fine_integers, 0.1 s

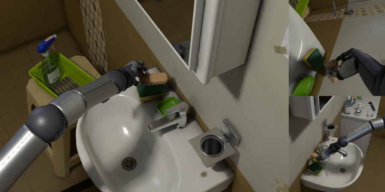R 682 109 971, 58 -14 -80, 36 93 10, 17, tips 13 20 104, 13 61 105, 5 37 54, -10 52 98. Camera 264 -722 2161, 27 52 -81, 88 -47 -2
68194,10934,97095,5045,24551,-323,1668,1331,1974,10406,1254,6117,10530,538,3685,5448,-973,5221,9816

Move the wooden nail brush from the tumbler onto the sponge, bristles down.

68780,14096,93997,3387,24769,-981,207,1849,6074,8301,2070,1788,8129,540,3687,5439,-975,5172,9759
